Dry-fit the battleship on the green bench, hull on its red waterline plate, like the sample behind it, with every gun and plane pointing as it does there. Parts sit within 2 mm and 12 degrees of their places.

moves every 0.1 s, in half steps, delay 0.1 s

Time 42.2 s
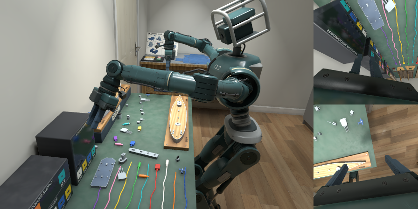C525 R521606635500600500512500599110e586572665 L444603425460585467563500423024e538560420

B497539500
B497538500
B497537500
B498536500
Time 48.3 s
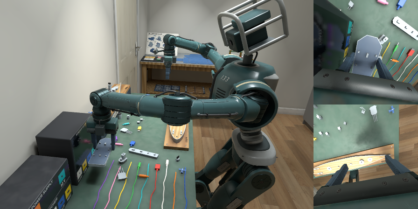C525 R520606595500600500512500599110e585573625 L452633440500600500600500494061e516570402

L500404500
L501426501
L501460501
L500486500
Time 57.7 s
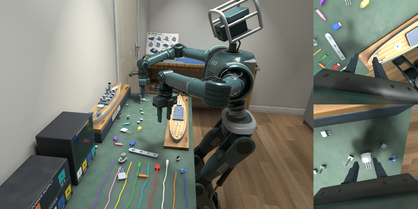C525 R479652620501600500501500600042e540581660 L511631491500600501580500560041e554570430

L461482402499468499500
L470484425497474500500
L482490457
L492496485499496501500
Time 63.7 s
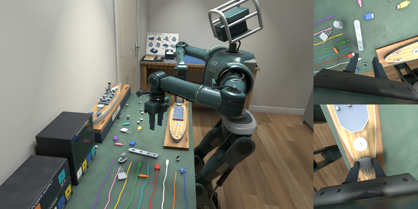C525 R540649594500600500401500511039e546578667 L503626469500600500563500578041e563574425

R489452536500494500500 L556546440500476500500
R482458572500486500486 L565554429500474500500
R473464599500480500500 L569558425500470500500
R470470610500478500500 L569560425500470500500e602564500
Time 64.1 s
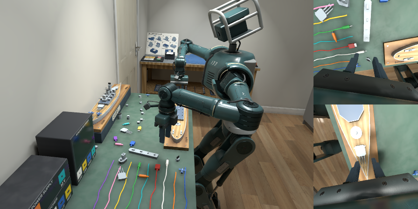C525 R537640604500600500400500505031e554574674 L514636457500600500549500587041e578584421

R469472614500478500500 L569562425500470500500e598562510
R469472614500478500500 L564564431499474499500
R469472614501478499500 L551562446499480499500
R469474614501476499500 L533556463499486499500
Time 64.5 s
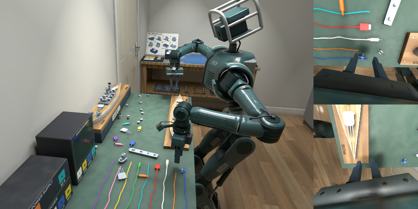C525 R531634628500600499401500489025e576576685 L528649442500600500530500595041e599596422

R467474615503476500500 L517534481500492500500
R468474611501478501500 L505512494
R473478594501482501500
R479484572500486500500
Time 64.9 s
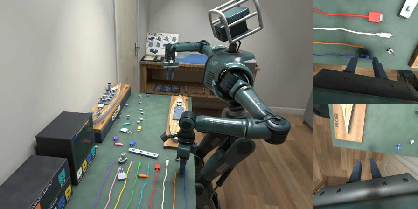C525 R525628651500600499404500474025e588578689 L531655438500600500525500597041e605598424

R487490542500490500500
hold
R499500501503500500500
hold
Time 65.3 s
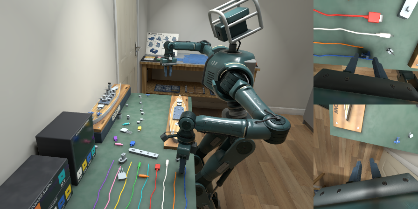C525 R523626658500600499405500468025e591578689 L531655438500600500525500597041e605598424

hold
hold
L500512500
L500524500e497502500
Re503492500 L500528500e497504500
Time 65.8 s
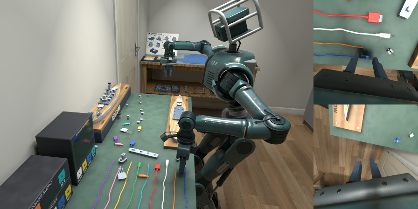C525 R523627658501600500405501469025e590578689 L531656438500600500526500597041e605597424

L499522501e497504500
L501514501
hold
hold
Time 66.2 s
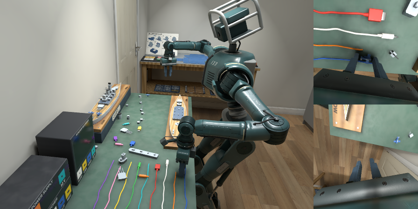C525 R522627658500600500405500469025e590577689 L531661439500600500525500597041e604598424

hold
L500500500500500500486
hold
hold
hold
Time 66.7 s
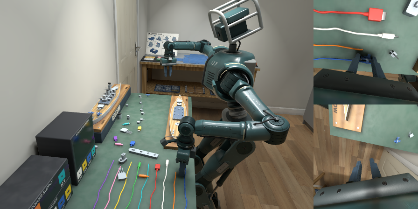C525 R522627658501600500405500469025e590577689 L531661439500600500525500597031e605598424

L500500500500500500495
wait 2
L500478500
L499458507
L495450536500498500500
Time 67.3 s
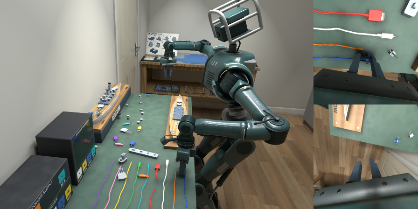C525 R522627658501600500405501469025e590577689 L531658439500600500525500597030e605598424

L493454568500496500500e471490493
L489462594500494500500e453486490
L489472605501492499500e433468488
L490476611501492499500e420454488
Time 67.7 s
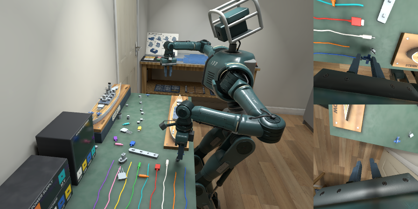C525 R522627658500600500405500469025e590577689 L529649454500600499522501598030e600596422

L490480614501492499500
L489480615501492501500
L487480614501490501500
L488484613503490500500
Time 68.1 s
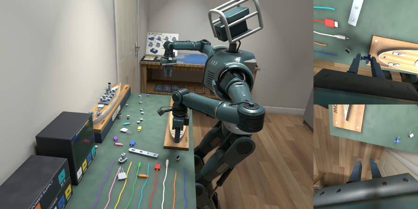C525 R522627658501600500405501469025e590577689 L527645477500600499517501599030e580585421

L488492610501492499500
L490508590501494499500
L491518564501496501500
L495516533e463486521
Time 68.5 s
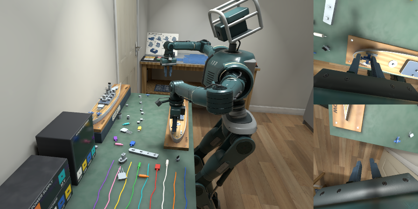C525 R522627658501600500405501469025e590577689 L525644497501600499511501599030e555574429

hold
hold
L500500500
hold
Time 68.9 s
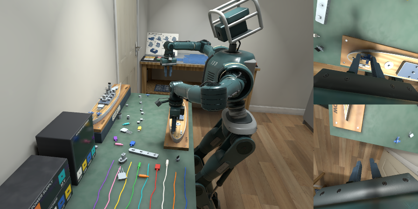C525 R522627658501600500405500469025e590577689 L525646500500600500511500599030e550572431

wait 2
L500506500
L499510499
L500512497
L501510499500502500500
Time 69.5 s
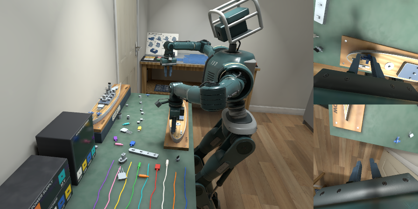C525 R522627658501600500405500469025e590577689 L525647500500600500511500599030e550573431

L500510500
L500510500
L500508500
L500506500
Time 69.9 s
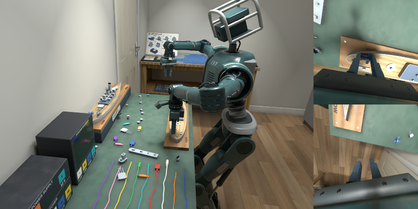C525 R522627658501600500405500469025e590577689 L525649500500600500512500599030e550573432

hold
hold
hold
L500500500
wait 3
L500500500500500500510
L500500500500500500508
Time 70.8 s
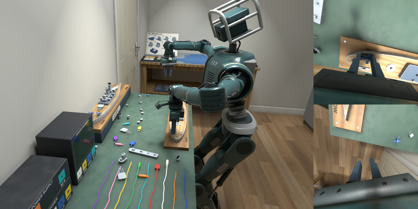C525 R522627658501600500405500469025e590577689 L525649500500600500512500599030e549574432

hold
hold
hold
hold
L500480500
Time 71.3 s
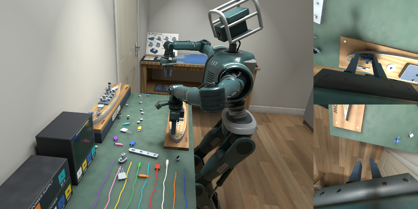C525 R522627658501600500405500469025e590577689 L525649500500600500512500599038e549574432

L496460496
L470456476500504500500
L442470454500508500500
L421492438501512499500
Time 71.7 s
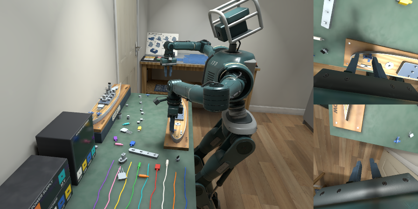C525 R523627658500600500405500469025e590577689 L521642497500600500513500599038e552573430

L411510432500514500500
L408522429500514500500
L408528429499514501500e485498508
L409532430499514501500
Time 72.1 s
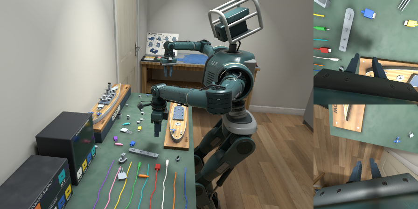C525 R522627658500600500405500469025e590577689 L503645482501600501523499597038e554574429

L415536433499514501500
L432542447499512501500
L452542463499508501500
L476528482
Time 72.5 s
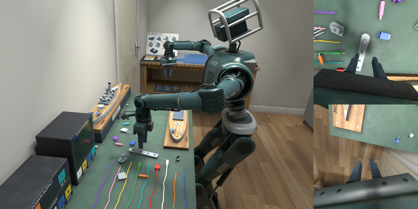C525 R522627658500600500405500469025e590577689 L487652470500600500531500595038e549575432

L491512495
hold
L500500500
hold
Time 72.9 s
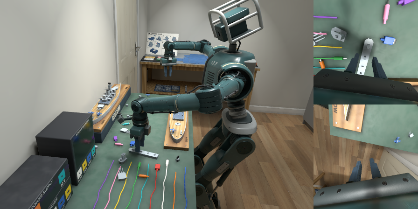C525 R522627658501600500405500469025e590577689 L485655469500600500532500595038e547576433

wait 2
L500514500
L500526497
L500532497
L501526499500502500500
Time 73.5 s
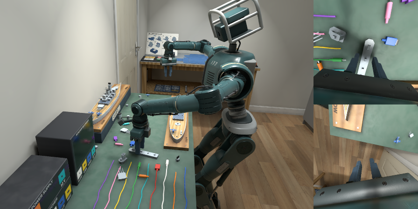C525 R522627658501600500405500469025e590577689 L485658468500600500532500595038e546576433

L501514501
hold
hold
L500500500500500500483
hold
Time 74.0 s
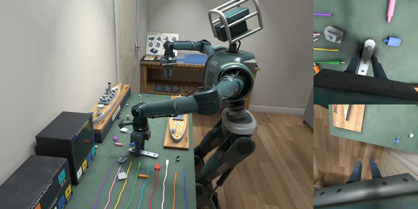C525 R522627658501600500405500469025e590577689 L485661468500600500533500594038e546578434

hold
hold
L500500500500500500495
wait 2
L500478500
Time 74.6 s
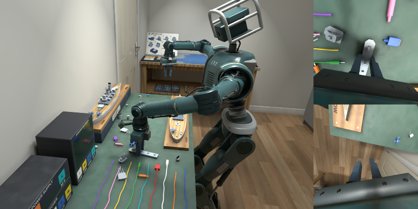C525 R522627658501600500405500469025e590577689 L485661468500600500533500594024e546578434

L502456504500502500500
L516442530500512500500
L535444560500526500500e506476500
L549454586500538500500
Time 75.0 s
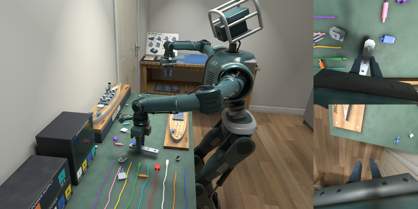C525 R522627658501600500405500469025e590577689 L486654471500600500536500593024e547576433

L557466601500544497500
L560476607500546497500
L562480608500546500500
L563482607500546500500e460478534
